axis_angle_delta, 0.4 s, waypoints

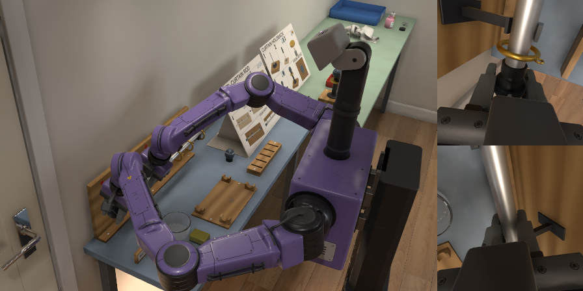R 602 48 145, 39 -3 -92, 92 -8 39, 21. L 618 211 138, 32 -2 -95, -95 7 -32, 39. Base. Camera -23 1049 1073, 30 -78 -55, -92 -38 4

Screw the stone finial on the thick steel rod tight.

right position: -0.1 -0.1 -0.1; rotation: -0.05 1.00 -0.08 0.9; gripper: 0.0
left position: 0.2 0.0 0.1; rotation: -0.08 -1.00 -0.06 8.1; gripper: 0.0
base: 0.0 0.0 0.0
